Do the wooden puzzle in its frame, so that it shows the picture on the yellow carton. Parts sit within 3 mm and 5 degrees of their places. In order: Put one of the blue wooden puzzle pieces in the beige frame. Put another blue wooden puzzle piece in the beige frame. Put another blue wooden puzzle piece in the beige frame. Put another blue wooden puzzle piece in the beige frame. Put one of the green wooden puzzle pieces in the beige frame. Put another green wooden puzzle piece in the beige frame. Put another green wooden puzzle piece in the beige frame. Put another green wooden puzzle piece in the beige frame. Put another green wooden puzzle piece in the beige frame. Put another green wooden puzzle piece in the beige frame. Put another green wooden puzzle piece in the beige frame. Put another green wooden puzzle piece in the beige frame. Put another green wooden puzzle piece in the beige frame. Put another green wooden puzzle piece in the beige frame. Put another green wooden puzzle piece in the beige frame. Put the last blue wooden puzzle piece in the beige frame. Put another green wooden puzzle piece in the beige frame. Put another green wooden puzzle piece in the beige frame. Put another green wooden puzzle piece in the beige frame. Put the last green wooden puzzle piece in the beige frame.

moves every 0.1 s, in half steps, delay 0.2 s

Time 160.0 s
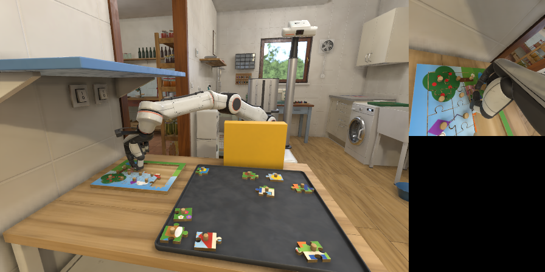C516 R427593450497600505436495576000t525551654i526578656m509564589r485561579l469559572e532528494

R501502501
R503502500
R503504500
R501498501
hold
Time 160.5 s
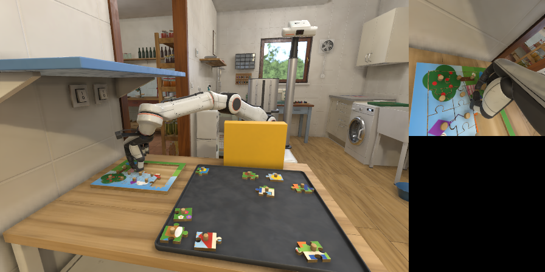C516 R427595450497600504436495576000t525551654i526578656m509564589r485561579l469559572e532528494

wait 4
R503498500
hold
hold
hold
R501496501t501504499i501497499
Rt501500500i500499500
R501496501t500499500i500501500
R501494501t500498500i500502500
Rt500498499i500502499
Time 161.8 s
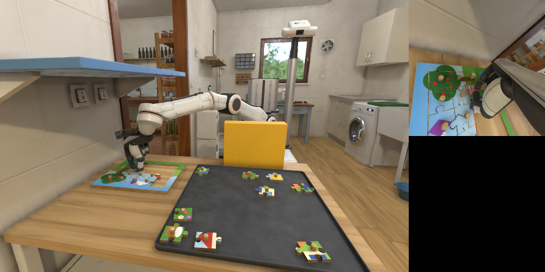C516 R427595450497600505436495576000t525551654i526579657m509564589r485561579l469559572e532529493

R501490501t500497499i500503499
R504474502t500494500i499508500m500498506r500498505l501498503
R507458499499498501500t500496501m500497510l501496505
R523454484500484500500i499505500m500497511r500498509l501498507
R542458469500468500500m499500509r500499507l500499504
